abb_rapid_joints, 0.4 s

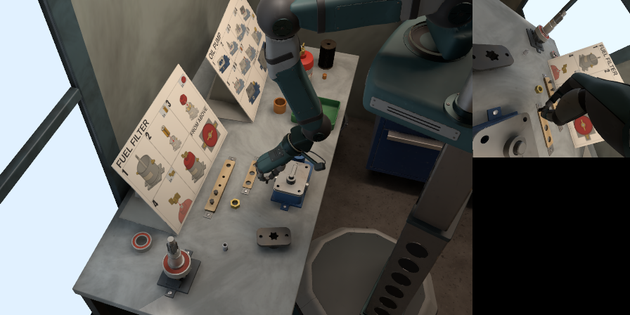R joints -35 88 116 -64 -19, 347 208 99, 18 -11 -98, 64 77 3, 2, tips 15 34 124, 16 57 126, 7 45 63. Torso joints 981. Camera -69 938 1207, 37 -52 -77, -83 -56 -2
MoveAbsJ [-35.3,87.6,116.2,-64.1,-19.0], vmax, fine, tool0;
g_MoveTo 1.9;
Set_thumb [15.3,34.2,124.0];
Set_index [16.0,57.3,125.6];
Set_middle [6.5,44.9,62.9];
Set_torso [981.5];

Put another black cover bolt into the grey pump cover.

MoveAbsJ [-40.2,93.2,124.3,-77.7,-19.1], vmax, fine, tool0;
g_MoveTo 0.0;
Set_thumb [16.2,43.8,121.2];
Set_index [17.7,47.6,122.4];
Set_middle [6.5,44.9,62.7];
